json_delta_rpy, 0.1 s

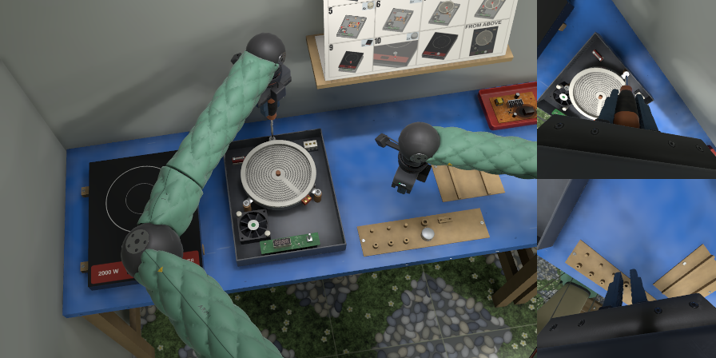R 656 -122 118, 0 0 -100, 74 -67 0, 14. L 923 147 207, 0 0 -100, 48 -88 0, 29. Base. Camera 105 317 1415, 46 -8 -89, -26 -96 -5

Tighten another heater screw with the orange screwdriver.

{"left": {"position": {"x": -0.5, "y": 0.0, "z": -3.5}, "rotation": {"roll": 0.0, "pitch": 0.1, "yaw": 0.8}, "grip": 0.00}}
